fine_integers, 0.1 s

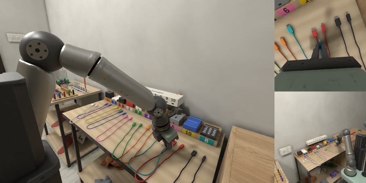R -211 -462 28, -13 -35 -93, -94 33 0, 9. Base. Camera -393 -30 423, 62 -72 -31, -76 -65 2
-21131,-46197,2846,16214,-22936,3142,881,0,0,0

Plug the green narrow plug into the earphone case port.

-21641,-45065,2010,15831,-23175,3055,0,-1,3,0
